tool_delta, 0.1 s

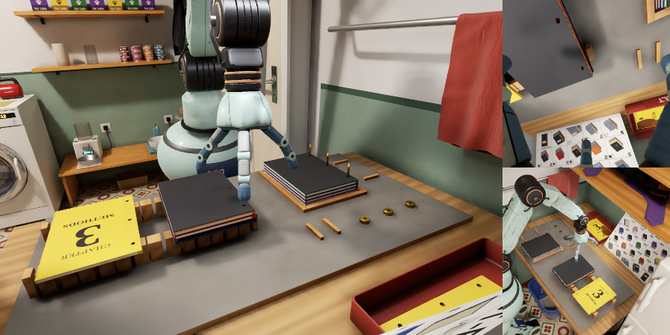R -17 224 467, -1 99 -13, 86 -6 -50, 142, tips 0 -102 134, 88 50 134, -88 51 134. Base. Camera 363, -2 40 92, 100 4 0

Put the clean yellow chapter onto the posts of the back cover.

R476454504503502513500t500500500i499500500m500500500 B500500500
